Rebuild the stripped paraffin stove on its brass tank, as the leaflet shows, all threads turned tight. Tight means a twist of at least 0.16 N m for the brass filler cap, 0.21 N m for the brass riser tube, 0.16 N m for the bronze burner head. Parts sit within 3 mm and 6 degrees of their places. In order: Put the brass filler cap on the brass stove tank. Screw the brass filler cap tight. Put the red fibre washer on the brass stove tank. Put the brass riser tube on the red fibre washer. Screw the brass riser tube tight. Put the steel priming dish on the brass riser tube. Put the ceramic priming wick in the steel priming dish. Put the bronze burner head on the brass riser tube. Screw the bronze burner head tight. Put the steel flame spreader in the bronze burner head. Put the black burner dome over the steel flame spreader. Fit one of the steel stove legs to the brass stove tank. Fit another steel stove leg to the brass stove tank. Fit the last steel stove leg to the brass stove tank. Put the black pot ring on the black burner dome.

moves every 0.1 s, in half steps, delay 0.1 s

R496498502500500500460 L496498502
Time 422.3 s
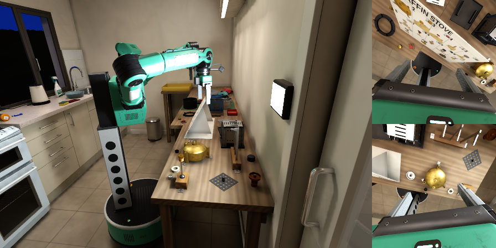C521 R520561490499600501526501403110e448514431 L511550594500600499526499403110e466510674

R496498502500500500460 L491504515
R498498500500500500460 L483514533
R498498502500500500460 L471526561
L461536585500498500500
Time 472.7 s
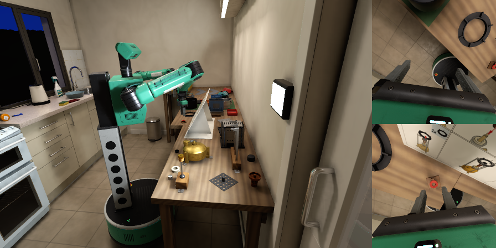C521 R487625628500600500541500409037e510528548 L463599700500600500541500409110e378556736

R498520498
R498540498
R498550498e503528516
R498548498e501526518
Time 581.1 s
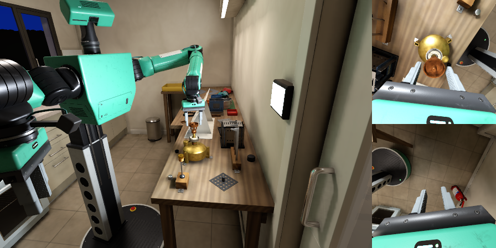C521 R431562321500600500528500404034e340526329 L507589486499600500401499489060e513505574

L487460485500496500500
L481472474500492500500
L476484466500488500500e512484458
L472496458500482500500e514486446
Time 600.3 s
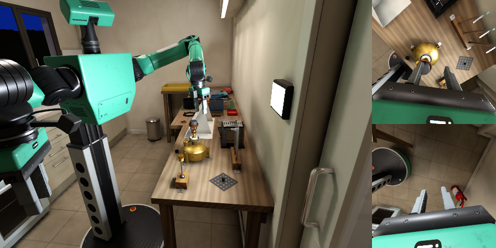C521 R431562321500600500528500404034e340526329 L520574485507600501571496429050e510492574

L549494502493412501500e502498493
L549494502496412501500e504498489
L549494502496412501500e504498489
L548492501494412500500e504496489
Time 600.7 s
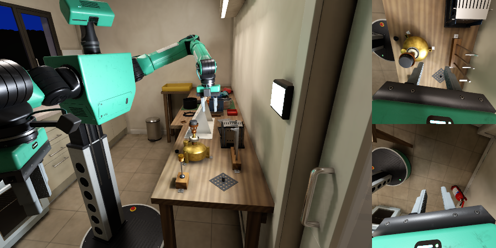C521 R431562321500600500528500404034e340525329 L531573485504600501599496488050e510491572

L548492501496410501500e504496486
L549494502496410501500e504496483
L548494503496412501500e504496483
L549492502497412500500
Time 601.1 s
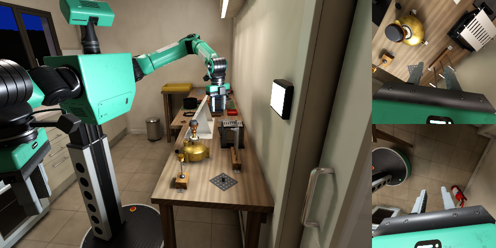C521 R431562321500600500528500404034e340526329 L542572485502600500585498553050e511490569

L549494502498412501500
L547498502498414501500
L547502502498424501500
L541508502498440501500e508500472
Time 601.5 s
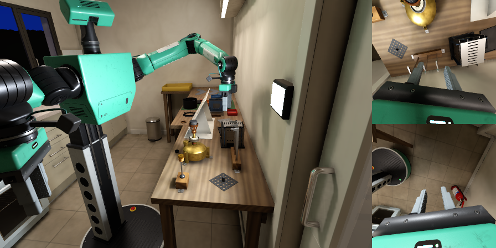C521 R431562321500600500528500404034e340525329 L553571485500600500538500593050e512491565

L537518503500456500500e509506474
L532528504500472500500e512516477
L524532503500484500500
L513528502
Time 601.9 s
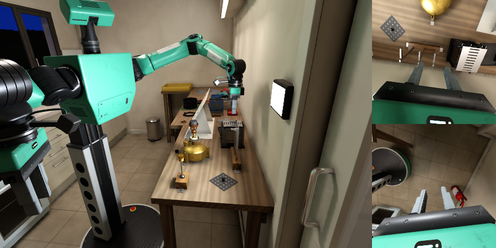C521 R431562321500600500528500404034e340525329 L560577485499600500514500599050e514493560

L503518503
L497508503
hold
hold
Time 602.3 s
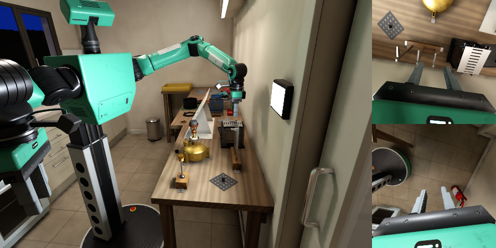C521 R431562321500600500528500404034e340526329 L560579485500600500514500599050e515494560

hold
L500498503499500498470
hold
L498498504
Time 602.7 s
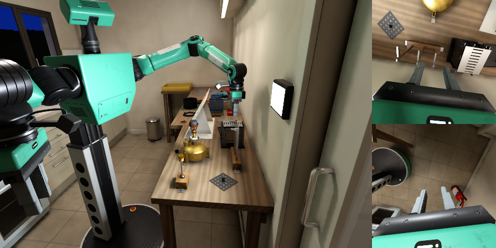C521 R431562321500600500528500404034e340525329 L560579485500600500514500599024e514494560

hold
L498510504
L498530504500502500500
L497544503
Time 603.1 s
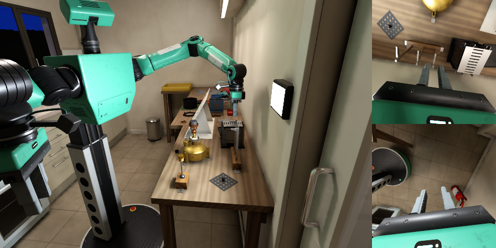C521 R431562321500600500528500404034e340525329 L560582485500600500514500599020e515495560

L497546503e511542498
L498546504e511548501
L498546504
L498538501
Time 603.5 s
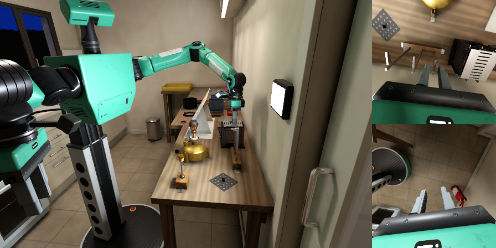C521 R431562321500600500528500404034e340526329 L560593485500600500515500599020e517503560

L498528501
L497518503
hold
hold
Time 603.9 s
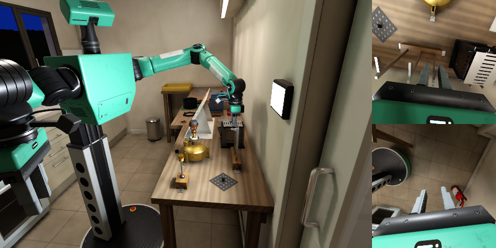C521 R431562320500600500528500404034e340526329 L560597485500600500515500599020e517505559

hold
L500498503500500500480
hold
hold
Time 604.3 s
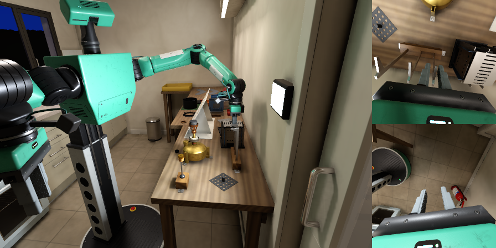C521 R431562321500600500528500404034e340526329 L560597485500600500515500599004e517506559

hold
L497486500
L498462501
L498438501
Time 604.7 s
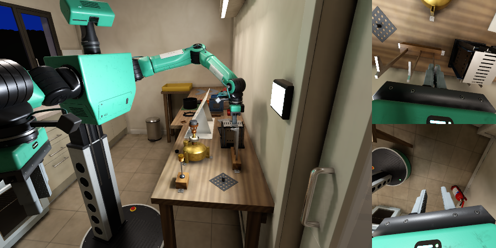C521 R431562321500600500528500404034e340526329 L560594485501600501515499599004e517504559

L497422500
L496402498
L496382498e484448506
L495368497e483442499
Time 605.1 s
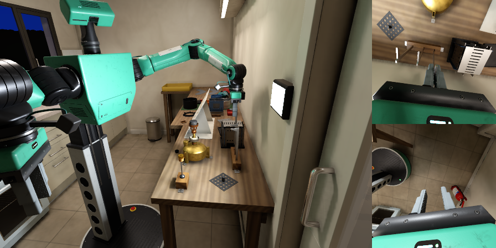C521 R431562321500600500528500404034e340526329 L560574484500600500515500599004e514495562

L493364495e482444497
L489366494500502500500e484448490
L485372486500508500500e483452486
L475398477500518500500e487460479
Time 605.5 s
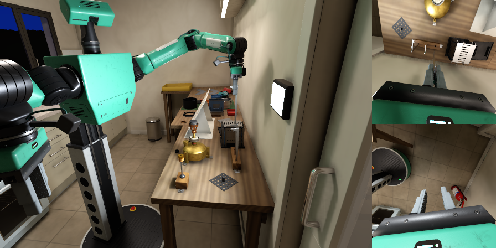C521 R431562321500600500528500404034e340526329 L558545482500600500517500598004e510483562

L463434466500530500500
L452474457500546500500
L444506453500562500500
L436526457498572501500
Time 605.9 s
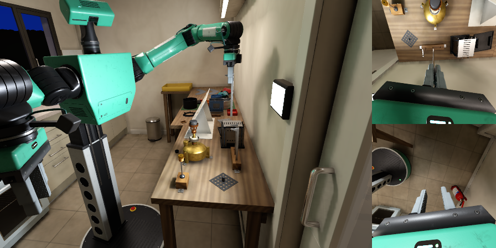C521 R431562320500600500528500404034e340525329 L548537472501600500549500587004e509480558

L435536464498576501500
L434538473500576500500
L431538478500576500500e509516489
L430536486498578501500e507516496
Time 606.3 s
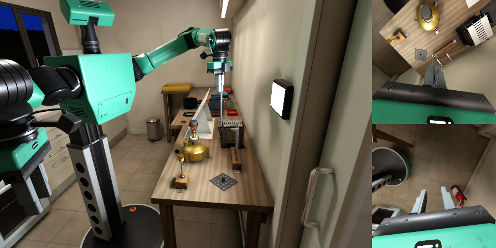C521 R431562321500600500528500404034e340525329 L534546465501600500588499547004e512484556

L427536495498578501500e508520501
L426538503498576501500e510526505
L427538510500576500500e508524506
L426538519500574500500e506524510
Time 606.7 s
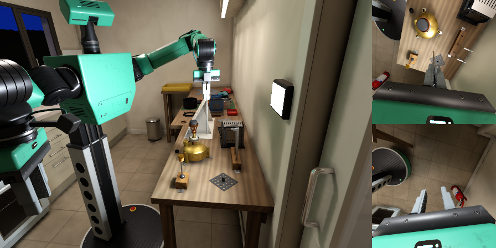C521 R431562321500600500528500404034e340525329 L520553464500600499600500497004e513487557

L424536526498572501500e504524517
L426536530500564503500e504524517
L427534534501552502500e503520516
L442534531500534500500e502516514
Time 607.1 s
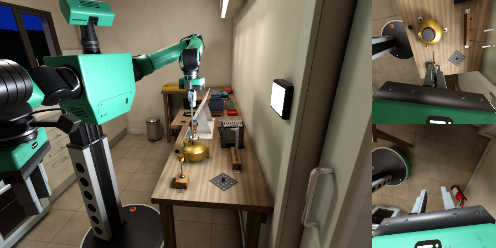C521 R431562321500600500528500404034e340525329 L502563470500600499584499445004e514492561

L461538523500516500500
L479538515500506500500
L491530508
L498518504
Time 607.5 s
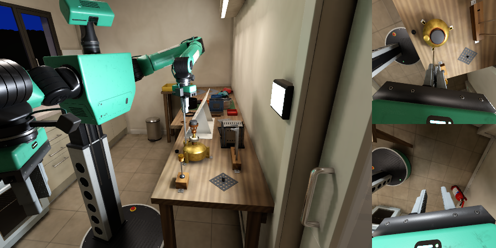C521 R431562321500600500528500404034e340525329 L497571473500600499579499439004e514496563

hold
hold
hold
L498516501
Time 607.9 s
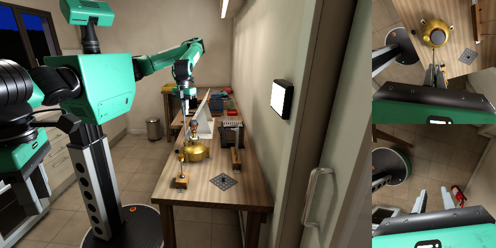C521 R431562321500600500528500404034e340525329 L497572473500600499579499439004e515496562

L497534500498498501500
L497538500
L498532501
L496524501
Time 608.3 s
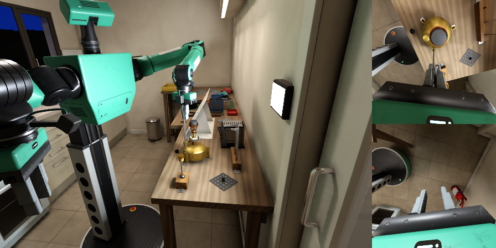C521 R431562321500600500528500404034e340525329 L497579473500600499580500440004e516501561

L496518501
L497514503e502502493
L500512503
L500506503
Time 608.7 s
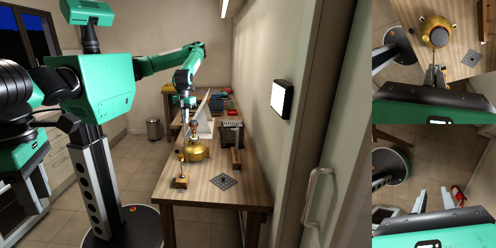C521 R431562321500600500528500404034e340525329 L497583472500600499580500439004e517502560

hold
hold
L500496503
L500490503
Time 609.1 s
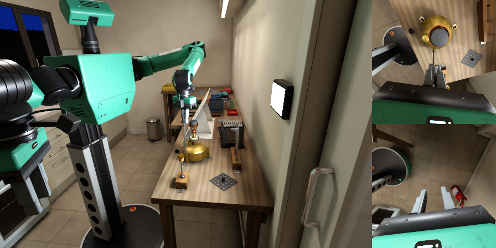C521 R431562321500600500528500404034e340525329 L497583472500600499580500439004e517502560

L498488504
hold
hold
hold
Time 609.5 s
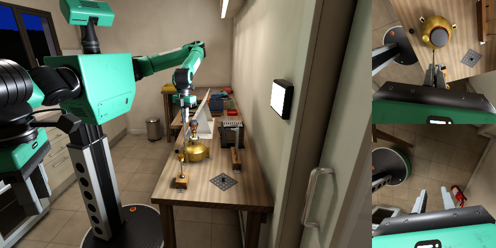C521 R431562321500600500528500404034e340526329 L497581473500600499580499440004e516501561

hold
hold
L498500501
L498500501
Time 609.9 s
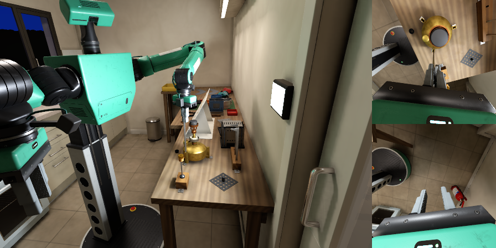C521 R431562321500600500528500404034e340525329 L497581473500600499580499440004e516501560

hold
hold
L501502504
L501506504502502499500
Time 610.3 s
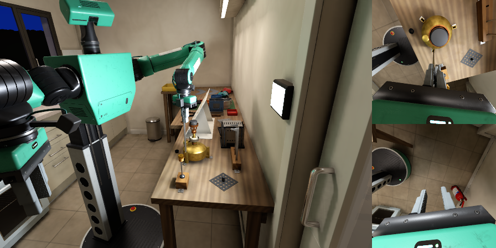C521 R431562321500600500528500404034e340525329 L497582472500600499580499440004e516501560

L500508506
L498508504
hold
hold
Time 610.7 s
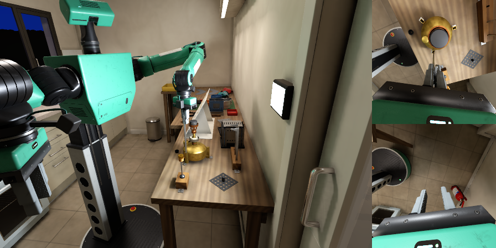C521 R431562321500600500528500404034e340525329 L497584473500600500579500439004e517502560

hold
L498518501
L498536501498500501500
L498544501
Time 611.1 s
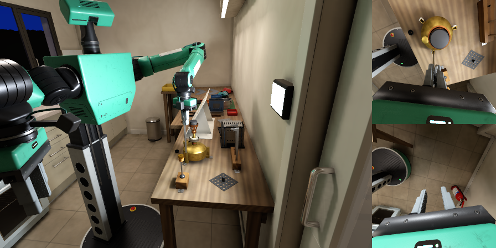C521 R431562321500600500528500404034e340525329 L497588473500600500579500439004e517505559

L498536501
L498526501
L497516500
hold
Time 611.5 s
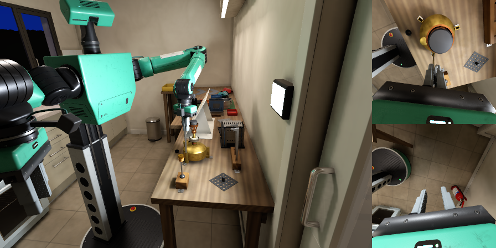C521 R431562321500600500528500404034e340525329 L497594473500600500579500439004e518508558

hold
hold
L497500503497500500516
hold
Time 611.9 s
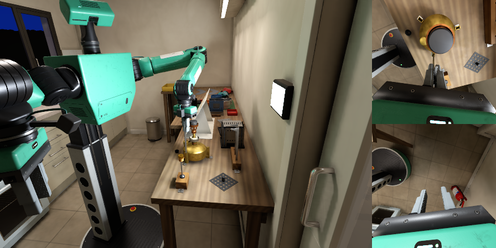C521 R431562321500600500528500404034e340525329 L497594473500600500579500439014e518508557

L497500503498500501500
L500498503
L500486503e498488501
L498464504e495476504
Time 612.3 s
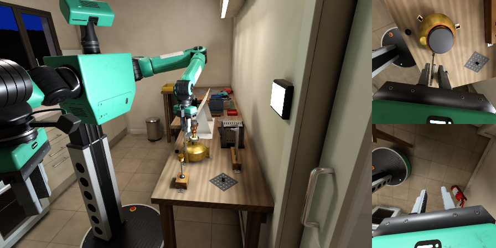C521 R431562321500600500528500404034e340525329 L497593473499600500579500439020e518508558

L498446504e492470507
L500438503
L510440502
L524450503500504500500
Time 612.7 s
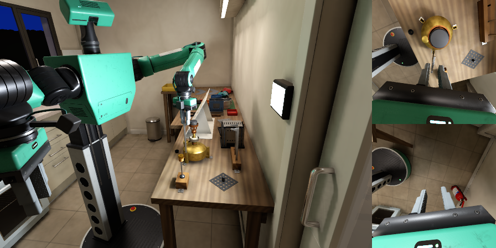C521 R431562321500600500528500404034e340526329 L498581473500600499579500439020e516501560

L538460504500512500500
L548470503500518500500
L561476503500528500500
L574480503500540500500e498500507
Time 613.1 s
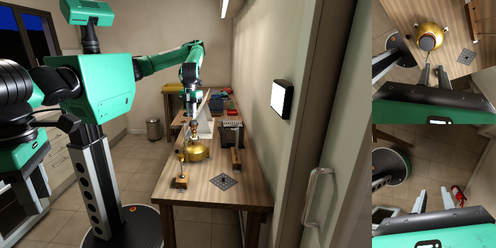C521 R431562321500600500528500404034e340525329 L508574473499600499570500428020e515500564

L586484505500548500500e500502503
L596486504500554497500
L600492503499558498500
L600496503500558500500
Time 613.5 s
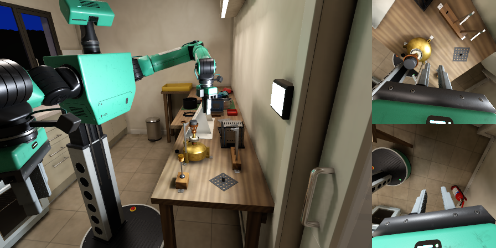C521 R431562321500600500528500404034e340525329 L529571473499600500537500407020e516502564

L596498504502556499500
L590502504500552497500
L579508503499544498500
L565512502499534498500e507512475
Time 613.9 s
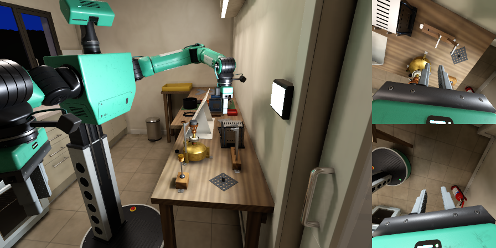C521 R431562321500600500528500404034e340525329 L547572474500600500504500400020e517505562

L552518502500524497500
L542524503500516497500
L530528504500508500500
L514526504
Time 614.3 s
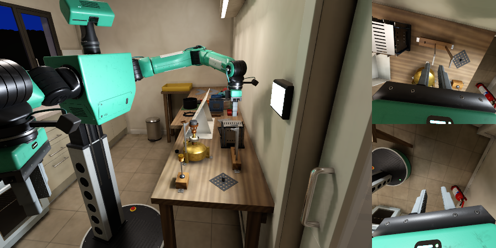C521 R431562321500600500528500404034e340526329 L558577474500600500487500401020e518509557

L503516503
L500506503
L497500503
hold
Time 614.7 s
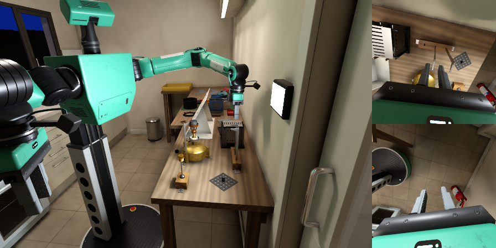C521 R431562321500600500528500404034e340526329 L559580474500600500487500401020e519510556

hold
L497518503500502500500
L497538503
L497548503
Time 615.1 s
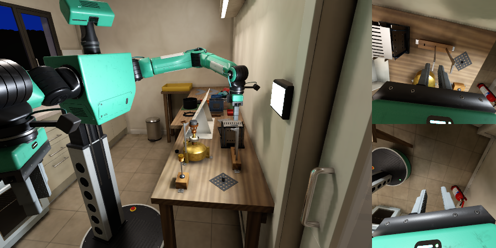C521 R431562321500600500528500404034e340526329 L559584474500600500486500401020e519512556

L497546503
L497546503
L500542503
L500534503
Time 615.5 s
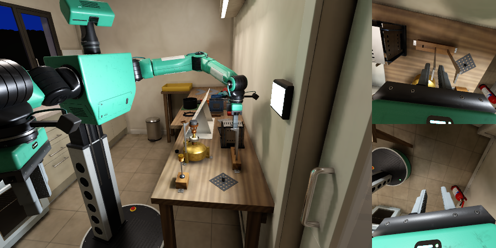C521 R431562321500600500528500404034e340526329 L559594474500600500486500401020e520517555

L500522503
L497510503
hold
hold
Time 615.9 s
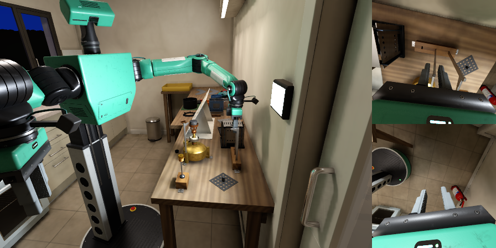C521 R431562321500600500528500404034e340526329 L558597473500600500486500401020e520519555

hold
L500498503499500498480
hold
hold
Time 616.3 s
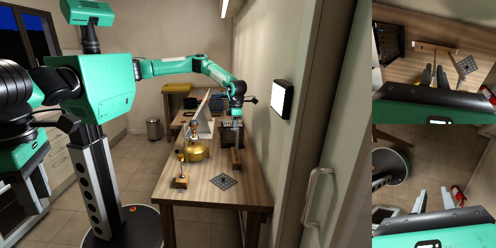C521 R431562321500600500528500404034e340526329 L558597473500600499486500401004e520519555

hold
L500494506
L500474506
L500450506e499470496
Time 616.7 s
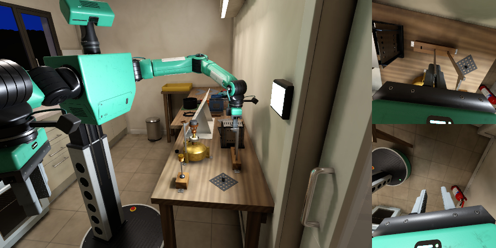C521 R431562320500600500528500404034e340526329 L559596473500600499486499401004e520518556

L497436505503500500500
L491434508
L479440515503492500500
L465448520500480500500
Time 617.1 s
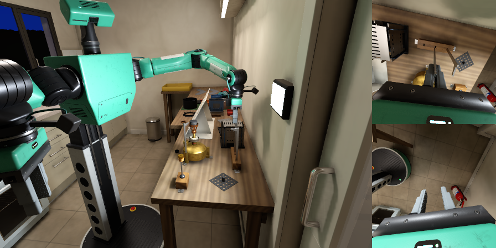C521 R431562321500600500528500404034e340526329 L557582475500600500488500401004e518511558

L454454526500466500500
L448460529500454500500
L441468533498440501500
L435472535498428501500e483476544
